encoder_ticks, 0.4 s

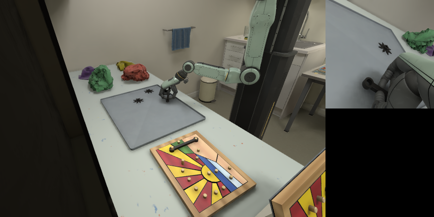R joints 50 -10 109 8 -61 -12, 389 -305 11, 3 -2 -100, 77 -63 3, 0, tips 22 42 128, 25 68 130, 8 53 83, -13 49 73. Torso joints 714. Base. Camera 940 547 566, -44 -73 -53, -85 52 -2
2621,1932,3288,2137,1359,1906,0,22,42,128,25,68,130,8,53,83,-13,49,73,714,0,0,2048

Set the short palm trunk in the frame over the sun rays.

2621,1935,3339,2133,1305,1914,0,23,49,124,26,61,126,8,53,78,-13,50,69,714,0,0,2048
